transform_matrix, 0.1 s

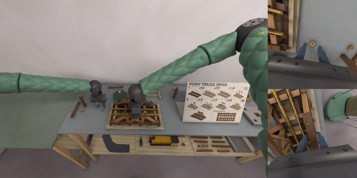R 529 0 1011, 0 0 -100, -100 -1 0, 34. L 653 274 926, 0 0 -100, -1 100 0, 38. Base. Head 1 43. Camera 148 5 1600, 73 2 -69, 3 -100 0
right matrix: 0.005 -1.000 0.000 0.529 -1.000 -0.005 -0.004 0.000 0.004 0.000 -1.000 1.011; gripper: 0.034
left matrix: -1.000 -0.008 -0.003 0.653 -0.008 1.000 -0.002 0.274 0.003 -0.002 -1.000 0.926; gripper: 0.038
base: 0.000 0.000 0.000
head: 0.025 0.750

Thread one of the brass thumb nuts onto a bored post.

right matrix: 0.005 -1.000 -0.001 0.529 -1.000 -0.005 -0.004 0.000 0.004 0.001 -1.000 1.011
left matrix: -1.000 -0.008 -0.003 0.653 -0.008 1.000 -0.002 0.274 0.003 -0.002 -1.000 0.902
head: 0.023 0.749
